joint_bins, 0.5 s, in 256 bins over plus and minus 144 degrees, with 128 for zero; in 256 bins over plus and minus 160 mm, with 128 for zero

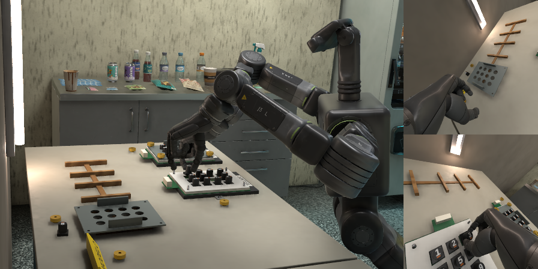R joints 120 19 -112 112 -113 77 -55, 495 -19 56, 6 18 -98, 92 -40 -2, 7, tips 15 31 124, 15 61 125, 7 45 63, -10 42 56, -22 42 51. L joints 136 80 -103 115 86 -79 35, 452 371 186, 0 -1 -100, -100 1 0, 19, tips 14 -24 125, 15 -71 126, 7 -44 74, -10 -40 66, -21 -39 59. Torso joints 207. Base. Camera 273 1536 568, 12 -96 -25, -99 -14 6

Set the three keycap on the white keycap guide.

127 128 128 129 127 128 129 0 128 128 128 128 128 128 128 128 128 128 128 128 128 128 128 128 128 128 128 128 128 128 48 128 128 128 128 128 128 128 128 128 128 128 128 128 128 128 128 128 128 128
